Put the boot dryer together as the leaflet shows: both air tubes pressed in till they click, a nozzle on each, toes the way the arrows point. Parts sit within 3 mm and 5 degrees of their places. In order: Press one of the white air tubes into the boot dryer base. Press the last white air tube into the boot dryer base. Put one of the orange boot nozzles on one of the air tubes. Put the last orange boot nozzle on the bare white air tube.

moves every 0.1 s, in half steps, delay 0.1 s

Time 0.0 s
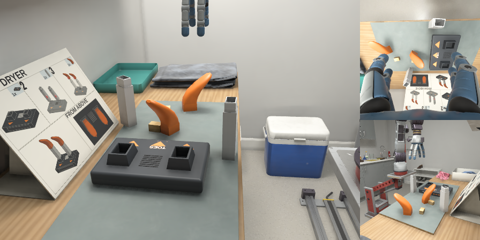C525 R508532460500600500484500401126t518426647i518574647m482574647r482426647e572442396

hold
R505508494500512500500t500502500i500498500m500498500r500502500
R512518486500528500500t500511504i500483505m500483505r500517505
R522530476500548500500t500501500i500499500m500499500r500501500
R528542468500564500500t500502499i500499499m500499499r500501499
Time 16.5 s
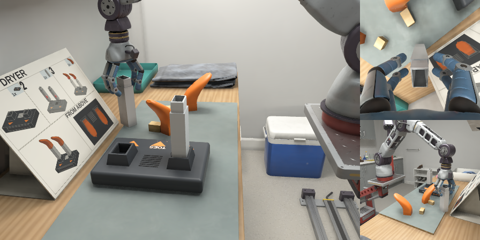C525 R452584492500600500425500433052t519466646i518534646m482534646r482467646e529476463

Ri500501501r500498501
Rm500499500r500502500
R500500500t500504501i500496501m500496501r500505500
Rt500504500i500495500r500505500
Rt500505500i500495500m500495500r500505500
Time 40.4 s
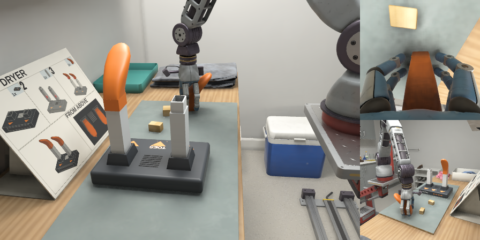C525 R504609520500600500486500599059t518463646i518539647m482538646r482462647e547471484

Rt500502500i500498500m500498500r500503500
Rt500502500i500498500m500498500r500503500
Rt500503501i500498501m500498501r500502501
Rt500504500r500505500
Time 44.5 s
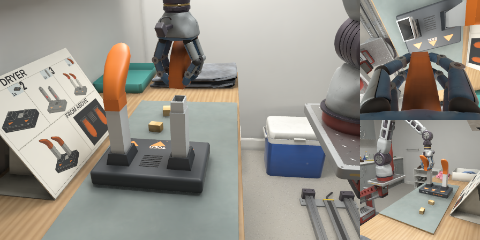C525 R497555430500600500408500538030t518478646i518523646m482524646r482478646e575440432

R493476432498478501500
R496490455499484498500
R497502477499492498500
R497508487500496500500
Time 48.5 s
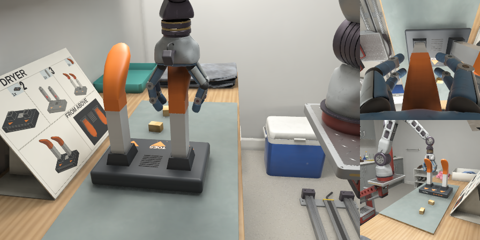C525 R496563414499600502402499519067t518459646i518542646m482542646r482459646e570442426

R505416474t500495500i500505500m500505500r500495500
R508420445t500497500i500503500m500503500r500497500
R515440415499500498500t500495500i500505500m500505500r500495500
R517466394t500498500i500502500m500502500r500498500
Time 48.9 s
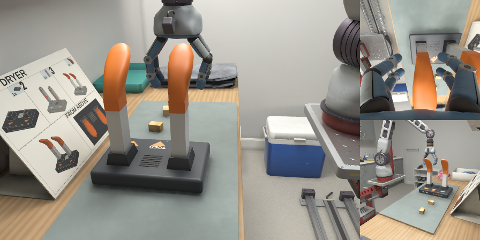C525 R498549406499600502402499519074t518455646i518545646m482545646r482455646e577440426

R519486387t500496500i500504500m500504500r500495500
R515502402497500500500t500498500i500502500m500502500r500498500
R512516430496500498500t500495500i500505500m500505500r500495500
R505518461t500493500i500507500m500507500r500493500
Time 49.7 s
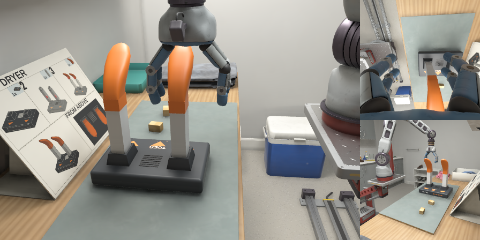C525 R502549382501600500402501519099t519442646i518557646m482557646r482443646e576441418

hold
hold
hold
hold
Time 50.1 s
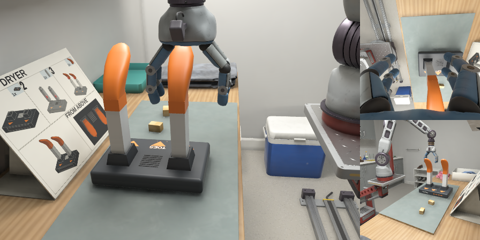C525 R502549382501600500402501519100t519442646i518558646m482558646r482442646e576441418

hold
hold
hold
hold
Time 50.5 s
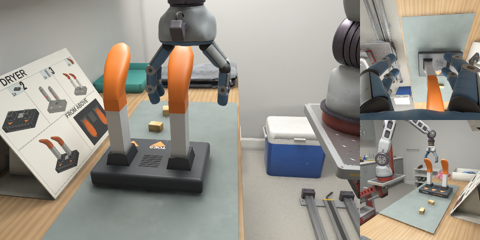C525 R502549382501600500402501519100t519442646i518558646m482558646r482442646e576441418

done
